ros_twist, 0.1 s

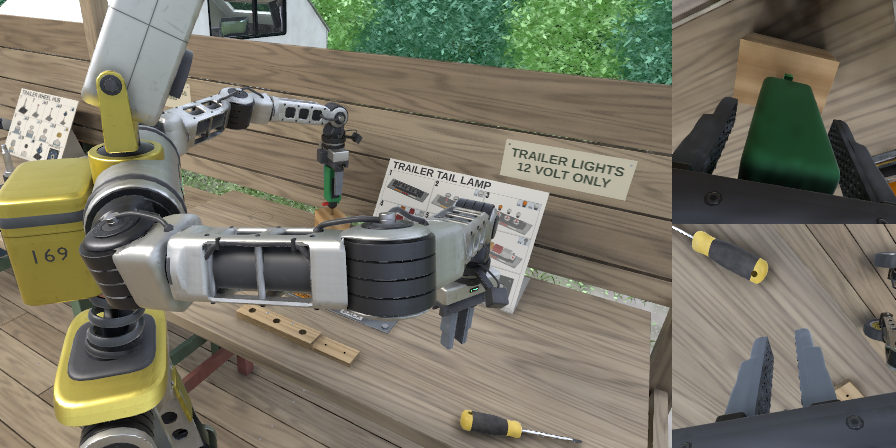R 505 -220 1004, 1 -1 -100, -98 -20 0, 19. L 532 505 983, 0 0 -100, 9 -100 0, 70. Base. Camera 110 -746 1514, 30 85 -44, 95 -32 3

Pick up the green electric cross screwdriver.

right_twist: {linear: {x: 0.000, y: 0.000, z: 0.000}, angular: {x: 0.00, y: 0.00, z: 0.00}}
right_gripper: {position: 0.019}
left_twist: {linear: {x: 0.000, y: 0.000, z: 0.000}, angular: {x: 0.00, y: 0.00, z: 0.00}}
left_gripper: {position: 0.033}
cmd_vel: {linear: {x: 0.000, y: 0.000}, angular: {z: 0.00}}
